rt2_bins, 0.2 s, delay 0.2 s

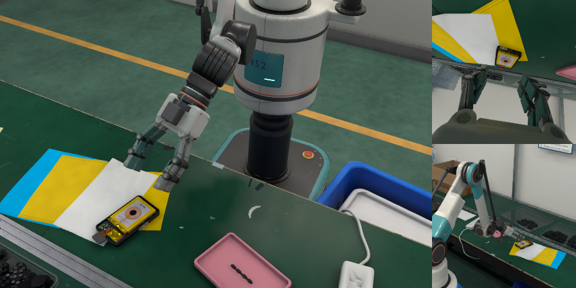R 754 2 94, 74 -21 -64, 24 97 -4, 75. Camera 1247 404 711, -67 -34 -66, -45 89 -1

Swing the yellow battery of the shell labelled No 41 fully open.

0 129 128 127 129 127 128 96
